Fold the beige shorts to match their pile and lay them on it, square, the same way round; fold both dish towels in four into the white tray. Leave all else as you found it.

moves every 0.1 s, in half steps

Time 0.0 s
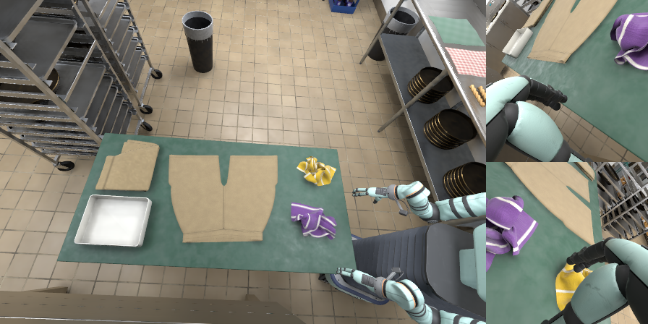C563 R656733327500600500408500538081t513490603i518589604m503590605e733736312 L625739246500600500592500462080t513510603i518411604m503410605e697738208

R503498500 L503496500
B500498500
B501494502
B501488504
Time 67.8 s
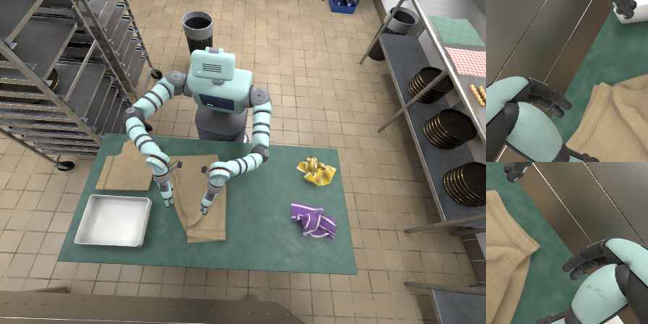C563 R433738325501600500514500401060t513503605i518576605m503575605e388705407 L475738318500600500542500591060t513497605i518425605m503424605e536731381

B508487544
B506490535
B505493525
B503496513
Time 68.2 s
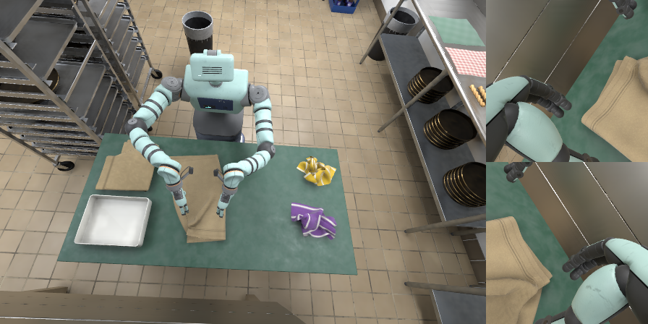C563 R450738317501600500527500404060t513503605i518576605m503575605e393705394 L492738316500600500529500596060t513497605i518425605m503424605e543731385

hold
hold
hold
hold
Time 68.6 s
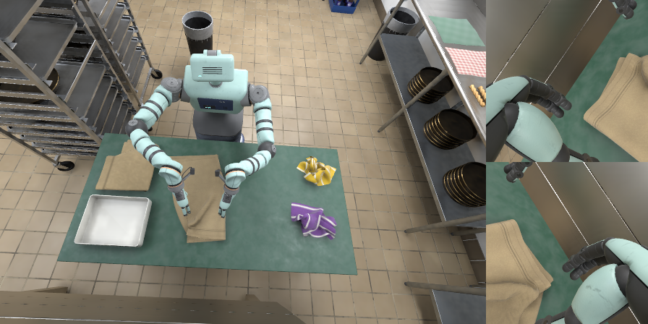C563 R451738317501600500528500404060t513503605i518576605m503575605e393705393 L493738315500600500529499596060t513497605i518425605m503424605e543731386

hold
hold
Le514480498
Le531458498
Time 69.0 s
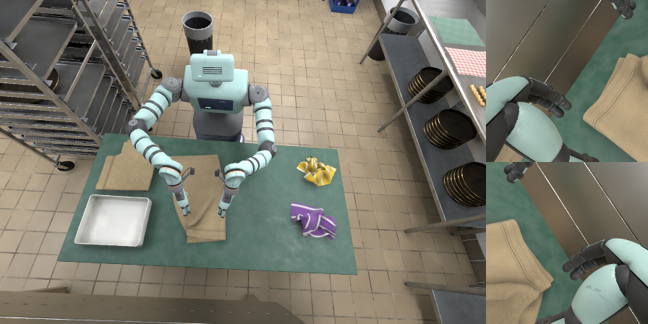C563 R451738317501600500528500404060t513503605i518576605m503575605e393705393 L493738315500600500529499596060t513497605i518425605m503424605e544729385

Le534446500
Le530442502
Le525442503
Le517442504
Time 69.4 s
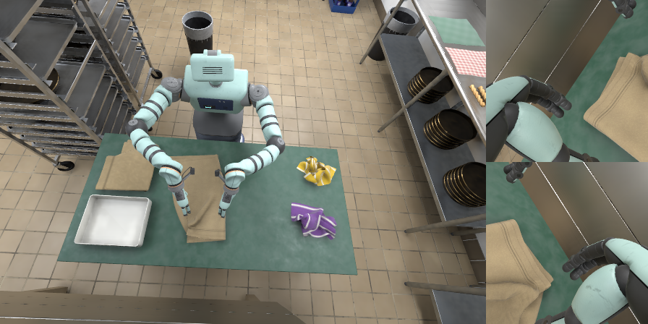C563 R451738317501600500528500404060t513503605i518576605m503575605e393705393 L493738316501600500529500596060t513497605i518425605m503424605e552716386

Le511442505
Le505446506
hold
Le494488501
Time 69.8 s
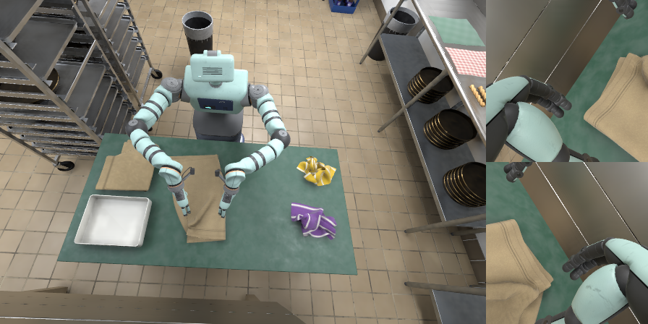C563 R451738317501600500528500404060t513503605i518576605m503575605e393705393 L493738315500600500528500596060t513497605i518425605m503424605e555705387

hold
hold
hold
R500500503 L500500503
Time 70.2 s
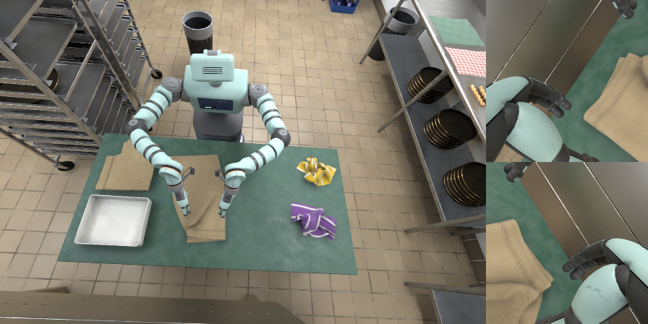C563 R451738317501600500528500404060t513503605i518576605m503575605e393705393 L493738315500600500528499596060t513497605i518425605m503424605e555704388

R499512502e504528491 L499514502e494530491
R500532500502500501500e500556483 L500532500e497556483
R501550498503500500500e496572478 L501550498503500500500e502572477
R500556497e492578477 L501556496e505576476
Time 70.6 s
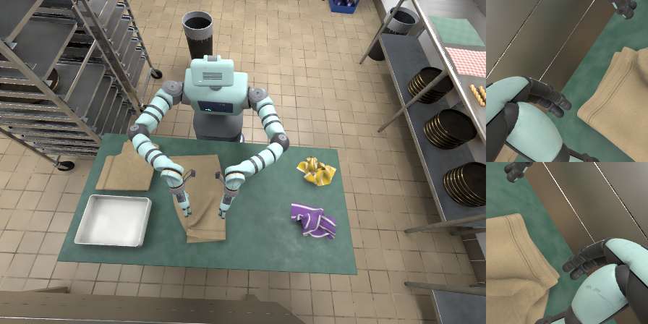C563 R451746317501600502528501404060t513503605i518576605m503575605e392715391 L493746315500600502529498596060t513497605i518425605m503424605e556715385

R498550499e491574479 L500550500e506572477
R499542504e492566480 L499540504e507564480
R501532506e494556481 L500532507e504556481
R501526506e497550480 L501528506e504552481
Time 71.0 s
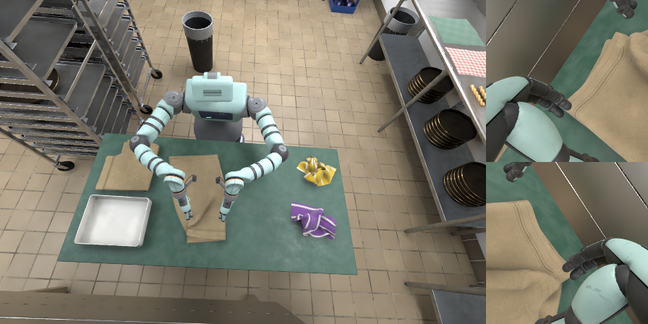C563 R451757316501600501528501404060t513503605i518576605m503575605e389729387 L493757315500600502529498596060t513497605i518425605m503424605e558729381

R502530504e495552479 L500530503e502552480
R500530503e495556479 L500532503e503554478
R499520504e495550479 L499522504e503550478
R500502507497500500500e497534483 L500502507497500500500e503534482
